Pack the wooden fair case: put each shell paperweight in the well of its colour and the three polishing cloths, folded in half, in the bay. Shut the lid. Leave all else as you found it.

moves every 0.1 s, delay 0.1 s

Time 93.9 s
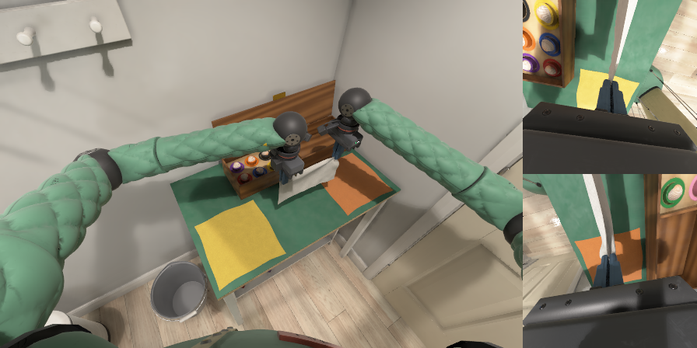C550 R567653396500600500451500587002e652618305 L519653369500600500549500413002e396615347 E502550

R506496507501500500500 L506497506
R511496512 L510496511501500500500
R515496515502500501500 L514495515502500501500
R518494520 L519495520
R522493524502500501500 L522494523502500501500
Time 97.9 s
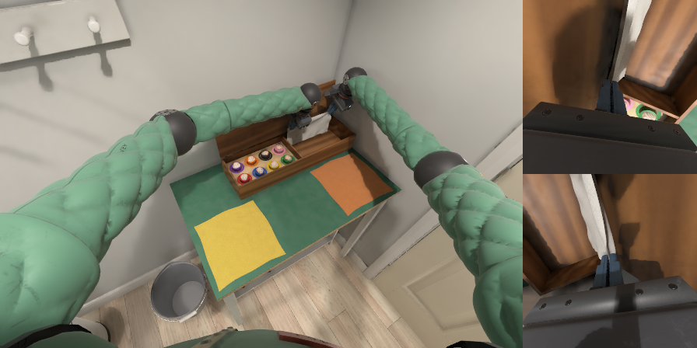C551 R581670484482593533454463581002e611612340 L533670457482593532546537419002e443597362 E502550

hold
R500500498 L499500498
R501504496499500500500 L500504497499500500500
R502508494498500499500 L502508494498500499500
R503510491497500498500 L503510491497500498500
R505511489497500498500e488496508 L504511488497500498500
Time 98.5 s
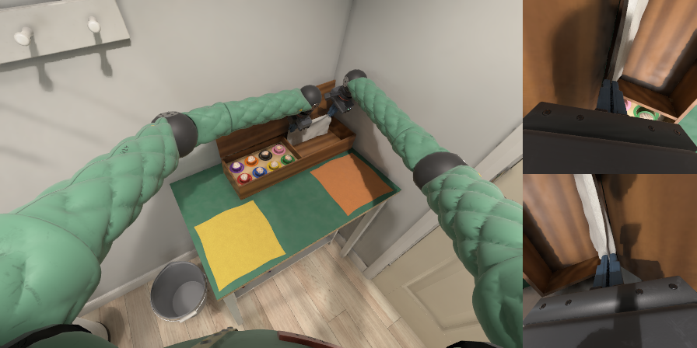C551 R583674482483594530453466582002e611613339 L534674455483594530547534418002e444599361 E502550

R506510488497500498500 L505511487497500498500
R507510487496500498500 L507512486496500497500
R506511486496500497500 L506512486495500497500
R507512485495500497500 L506512486495500497500e518514493
R507513486495501497500 L506513486495500497500
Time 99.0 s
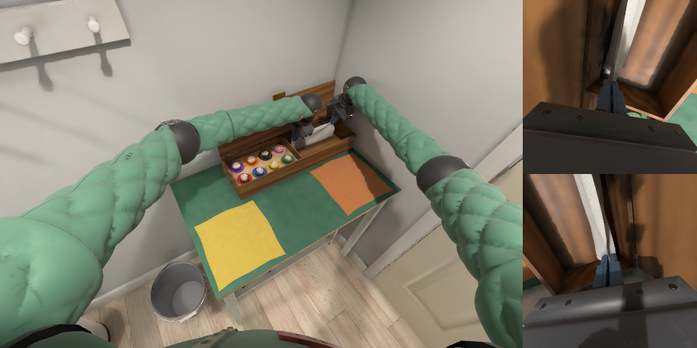C551 R586681476487597522452474584002e613614337 L538681448488597522548525416002e445605359 E502550

R507513486496501497500 L506514486496500498500
R506512486496500497500 L506512487496500498500
R506511487495500497500 L506512486495500497500
R506512486495500497500 L506512486495500497500
R506511487496500498500 L505511487496500497500
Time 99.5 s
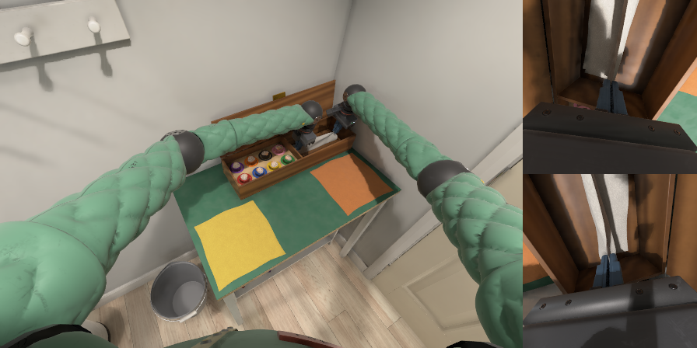C551 R590690469492599514451484586002e614616336 L542690442492599513549516414002e448610356 E502550

R506510488496500498500 L506510487496500497500
R505508488495500497500 L505509488496500497500
R505508488496500497500 L505508488496500498500
R505508489496500497500 L505508488495500498500
R505508489496500497500 L505508489495500497500
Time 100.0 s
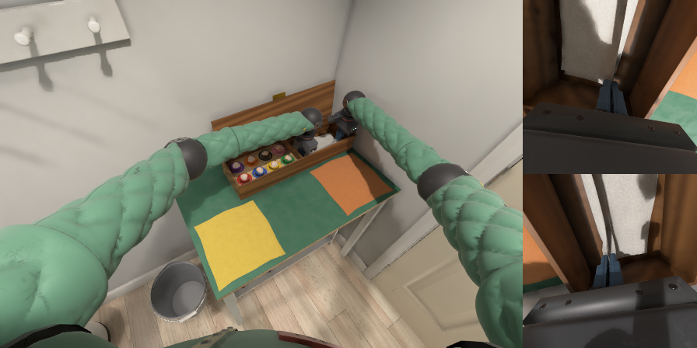C551 R594696463497600506451493587002e614618335 L546696435497600506549506413002e449614354 E502550

R504506489496500497500 L504508490496500497500
R504506490496500498500 L503507491497500498500
R503503493497500499500 L502503493498500499500
L500500496
L499498498499500499500
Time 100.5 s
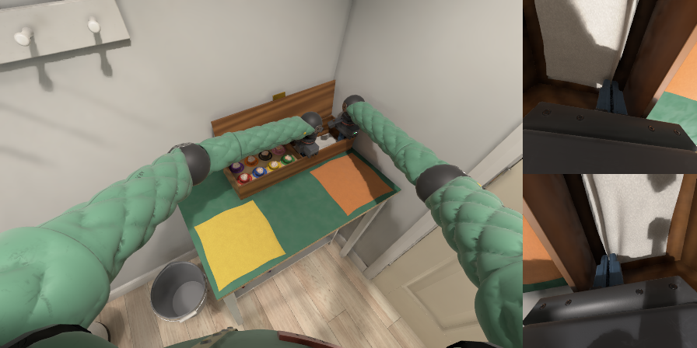C551 R596699459499600500450500587002e613618335 L548699432500600500550501413002e450616353 E502550

hold
hold
hold
R499498499500500499512 L499499499500500500512
hold
L499498498
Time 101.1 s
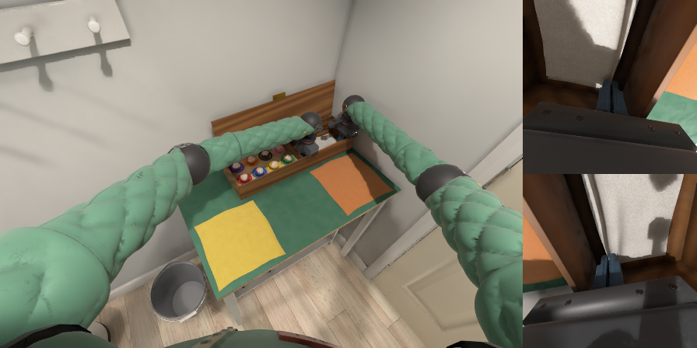C551 R595699460500600500450500587002e613618335 L548699432500600500550500413014e451616353 E502550

hold
hold
L499498499
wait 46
R499494498 L499495498
R500488497 L500489498
R500482497 L500482497
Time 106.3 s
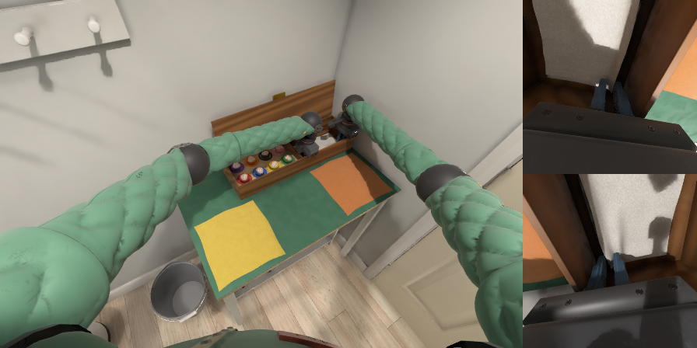C551 R596697459500600500450500587014e615618334 L548698432500600500550500413014e450616353 E502550

R500478497e497490508 L500477497
R499472498 L499472498
R500466498 L499467499
R497464497 L498464498
R497464496 L497464496500500500500
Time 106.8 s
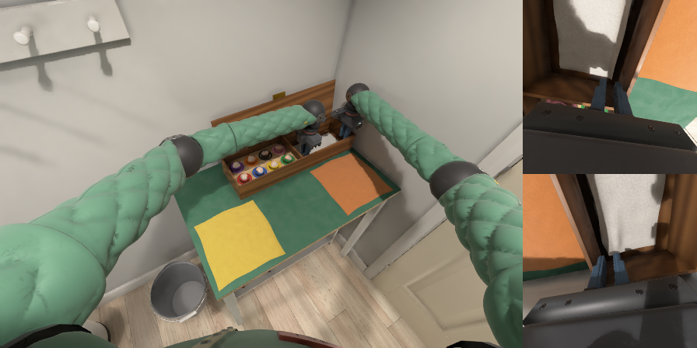C551 R596682458500600500450500587014e621613333 L548682431500600500550500413014e445610357 E502550

R496468496 L496469495
R496476496 L497476495
R497485496 L497484497
R499493497
R499497498 Le512503498
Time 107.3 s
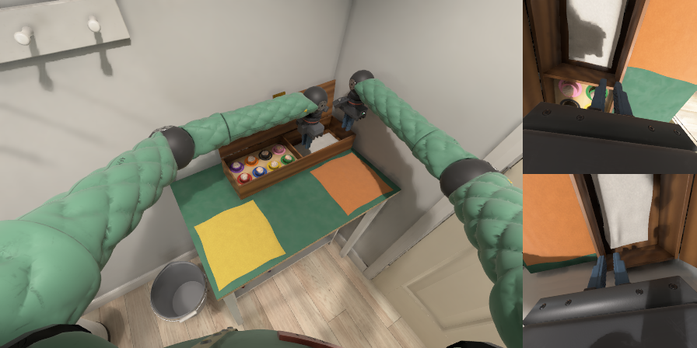C551 R595672457500600500450500587014e625611333 L547672430500600500550500413014e441606359 E502550

hold
hold
hold
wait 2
R495498493500500500530 L495498493500500500530
R491498486 L491497485
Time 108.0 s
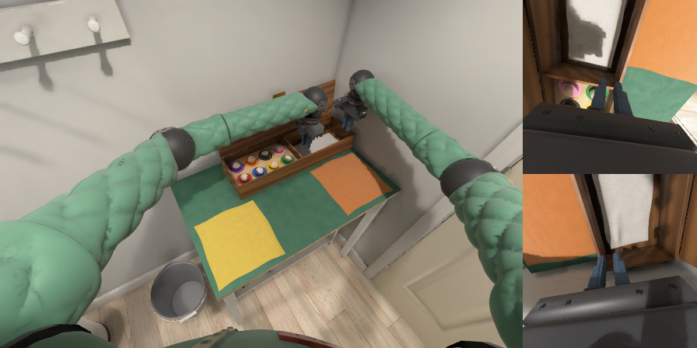C551 R594672457500600500450500587014e625612332 L546672429500600500550500413014e440608358 E502550

R486497476e504506494 L485497476
R480496468e508508489 L481497468
R477497462e509511486 L477497462
R474496458 L474497457
R473497456 L473498456
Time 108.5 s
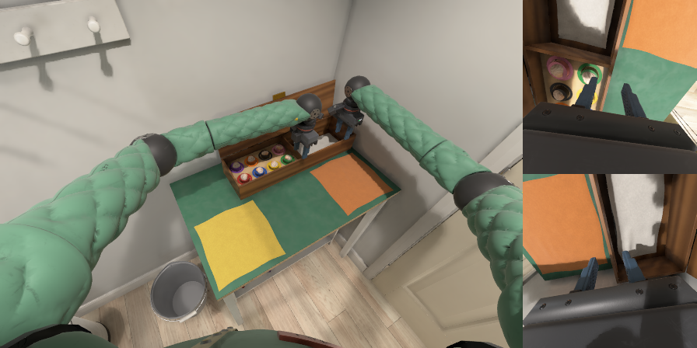C551 R585671441501600500450500587044e635617322 L537671414500600501550500413044e421613355 E502550

R471498457 L472499456
R471500457 L471501456
R470501457 L470501457e468513484
R469502458 L469503458
R467503460e498511492 L468504460
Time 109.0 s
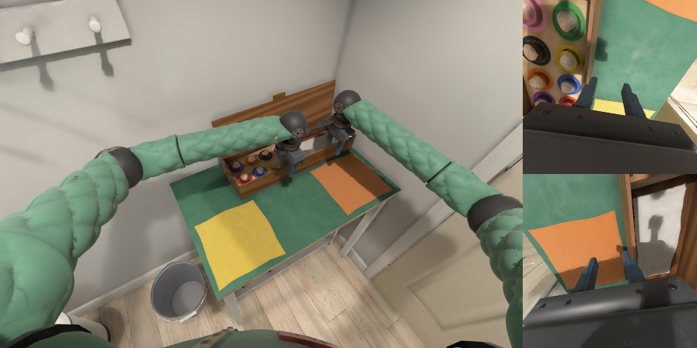C551 R570671418500600501450500587044e640625312 L522671391500600501550500413044e400618347 E502550

R466505462 L466505461
R465506462 L465506461
R463508462 L464508462
R463509464 L463509464
R463509465 L463510466
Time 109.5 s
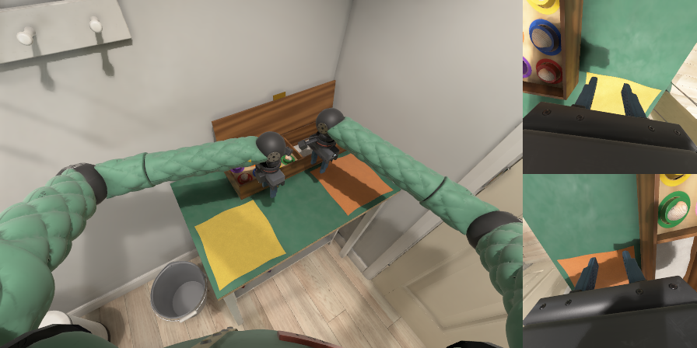C550 R551675398500600500450500587044e638632307 L503675371500600500550500413044e379621336 E502550

R464509466 L463510466
R463510467e484515499 L463511466
R463511467e483515499 L463511467
R462511466e481517498 L462511467
R462510466e479518498 L462510466
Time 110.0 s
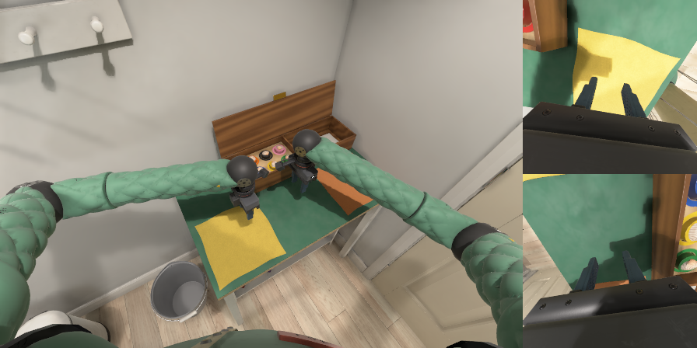C550 R532681381500600500451500587044e631641305 L483682353500600500550500413044e359620321 E502550

R464510467e479517498 L464510466
R463511465e477518497 L463511466
R465511466e477517497 L464512467
R467512469e478516497 L467512470
R473517475 L473516475
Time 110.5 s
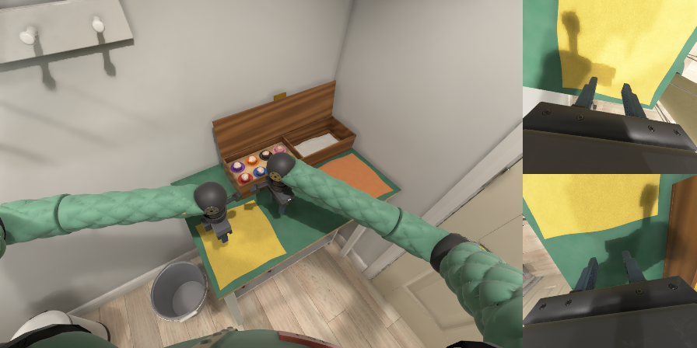C550 R512688363500600500450500587044e620650303 L464688336500600500549500413044e342615304 E502550

R481521482 L481520482
R492523491 L491523490
R498523497 L498523496
R501519499 L501518499
R501511499 L502511499
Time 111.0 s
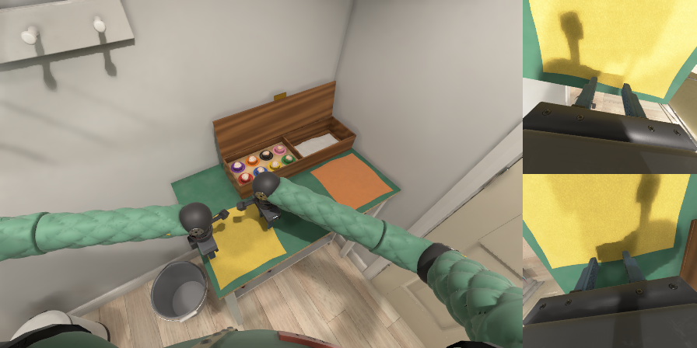C550 R505700357500600500451500587044e616655299 L457700330500600500550500413044e339617298 E502550

R501506499 L501507499
R501505499 L500506499
R501502499
R501501499
hold
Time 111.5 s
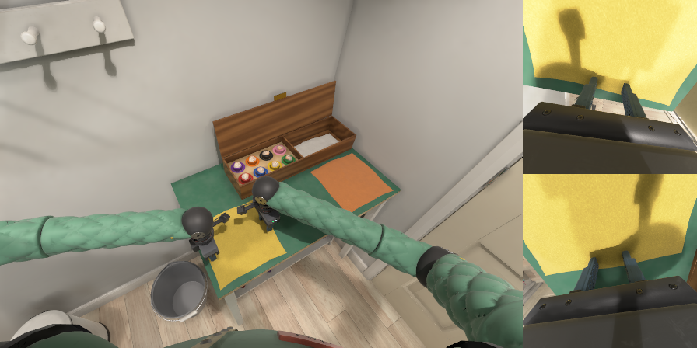C550 R505703357500600500450500587044e616656299 L457703330500600500549500413044e339618298 E502550

hold
R501501499500500500492 L501501499500500500492
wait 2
R501501499500500501492 L501501499500500500492
hold
R501501499500500500492 L501501499500500500492
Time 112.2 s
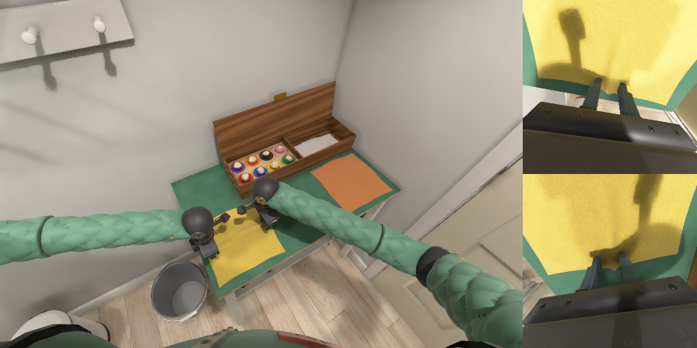C550 R505703357500600500450500587032e616656298 L457703331500600500549500413030e339618298 E502550

hold
R501501499500500500492 L500501499500500500492
hold
R501501499500501500493 L500501499500500500493
Re500498504
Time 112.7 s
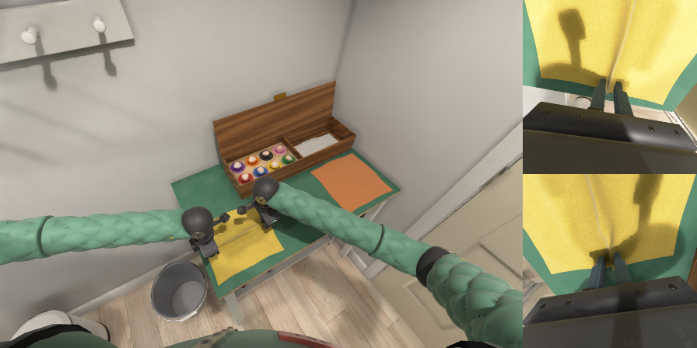C550 R505703357500600500450500587011e616656299 L457703331500600500549500413008e339618298 E502550

R501501499500500500496 L501501498500500501497
hold
R502501499500500500497 L501501498500500500497
hold
hold
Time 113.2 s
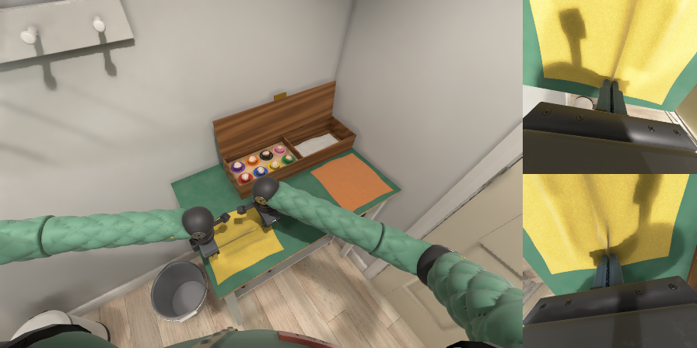C550 R505703357500600500451500587002e617655299 L457703331500600500549500413002e339618298 E502550

hold
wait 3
R502495498 L501496498
R502489498 L501489498
R501480499 L501480499
R500473499 L500473499
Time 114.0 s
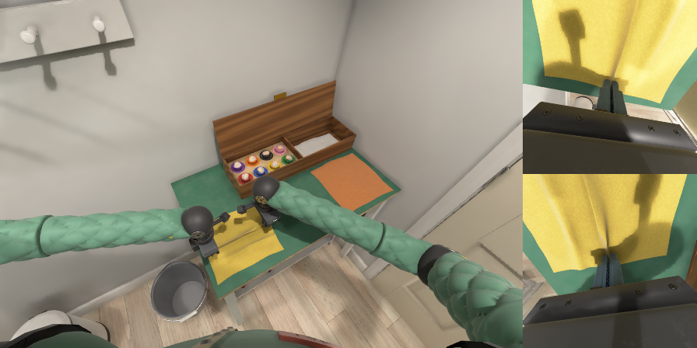C550 R505700357500600500451500587002e617655300 L457700330500600500549500413002e339617298 E502550

R500469499 L500469498e496487507
R501467499 L501467499e497486508
R501465500 L501466499
R502466500e503483520 L501467500
R504468502e510475527 L504467501
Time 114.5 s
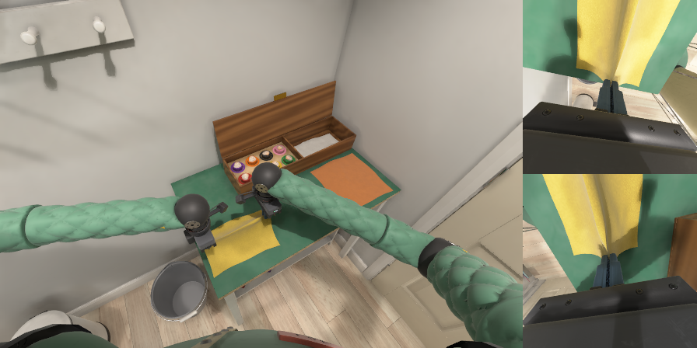C550 R505683357500600500451500587002e618650306 L457683330500600500549500413002e336610300 E502550

R508469505e514470528 L509468505
R517471511e519467524 L517471511
R526474517e522471514 L525475516
R533478522e522478505 L533478521
R537480525e522481502 L537480525
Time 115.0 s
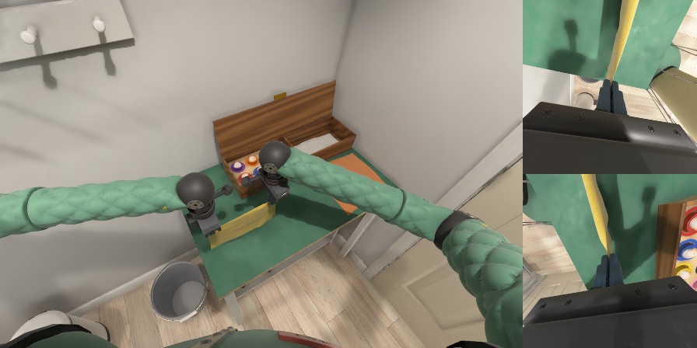C550 R514668363500600500451500587002e629635315 L465668336500600500549500413002e345610312 E502550

R539479527e523480501 L539480526
R539479528e522479500 L540480527
R538482527e520481499 L539481527
R540483529e519481499 L539483528
R540485529501500500500e518483498 L540485530501500500500
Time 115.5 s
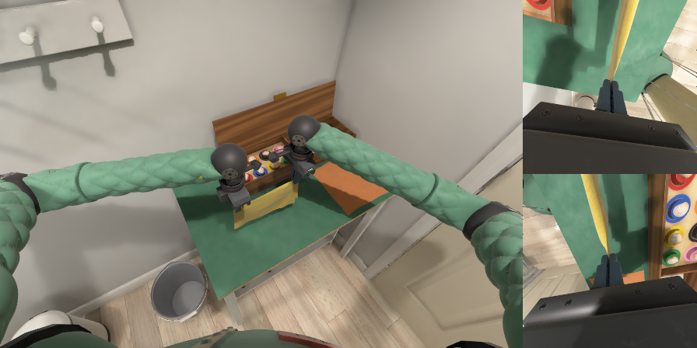C550 R534658378500600500451500587002e641624313 L486658351500600500549500413002e365613331 E502550

R540487530501500501500e516484498 L540487530
R540489531502500501500e515485498 L539489530502500501500
R540489532e513485498 L539490531503500501500
R539491531502500501500e510487499 L539492532503500501500
R539493532503500501500e509488499 L539493532
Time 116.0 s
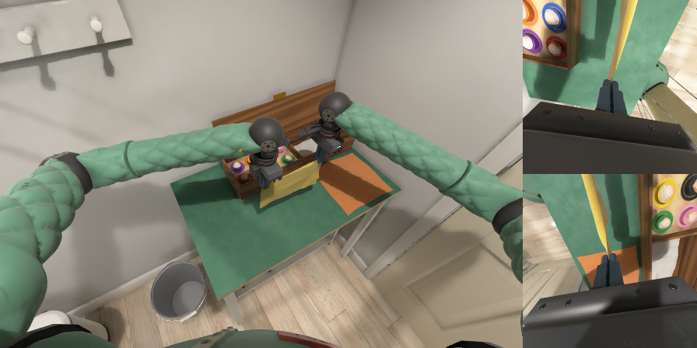C550 R556652395498600502451498587002e650615310 L508652368498600502549503413002e388612345 E502550

R538493532 L538493531502500501500
R538492531502500500500 L538493531503500501500
R537493531503500501500 L537493532
R537493531 L537494532503500500500
R538492533503500500500 L537493534503500501500
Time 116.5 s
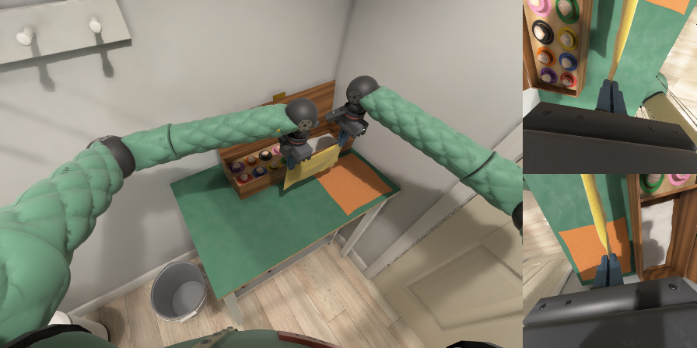C550 R577650413496600505451493587002e654609309 L529649386497600505549506413002e411608356 E502550

R535493533503500501500 L535494533503500501500
R531493537e491491517 L531494537503500500500
R525494542503500501500e485492523 L524495542503500501500
R515494548505500502500e477498526 L514495549505500502500
R505496551507500503500e469506527 L505497551507500503500
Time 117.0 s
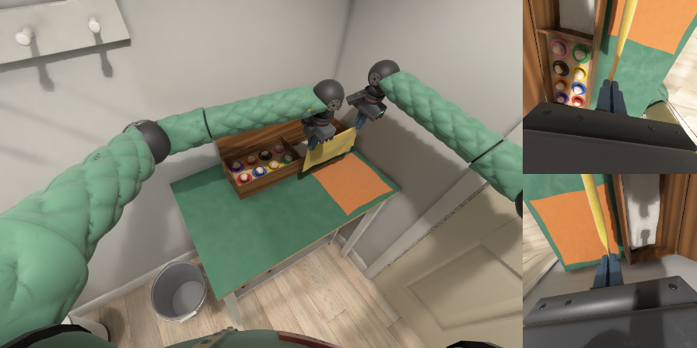C551 R594647434494599509451489586002e650604316 L546647407494599509549511414002e431600362 E502550

R496497551508501503500 L495498552509500503500
R489498550509501503500 L488498551509500504500
R485498549508500503500 L485499550508500504500
R485499546508500503500 L484500547507500504500
R485502540507500503500 L484502541507500503500
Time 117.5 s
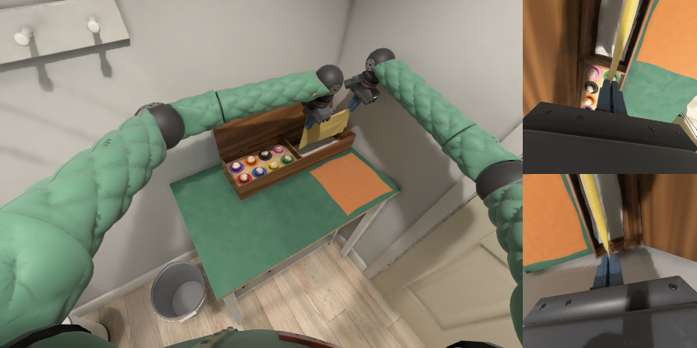C551 R591647462487597522452475584002e634605330 L543647435487597522548525416002e438591364 E502550

R486505534506500503500 L485506535506500503500
R485510529506500503500e465498524 L484511530506500503500
R485513524506500502500 L485514525505501502500
R487515518505500501500 L487517518504501502500
R490517512503501501500 L489518513503500501500
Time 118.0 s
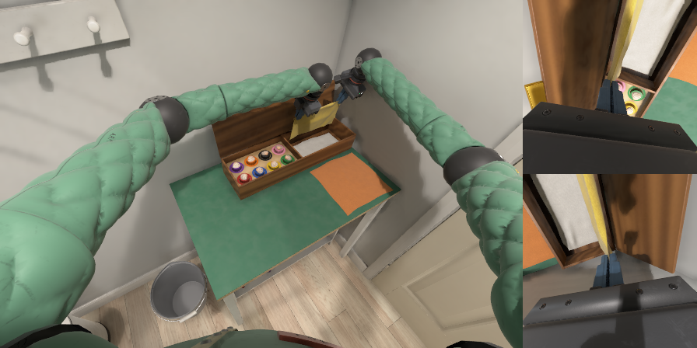C551 R585653479482593531453464581002e621605337 L537653452482594530546535419002e440590364 E502550

R493519508 L492519508
R495519505 L494520505501500500500
R496519503 L497521503
R497518502 L497520502e519515494
R497515501 L497516501
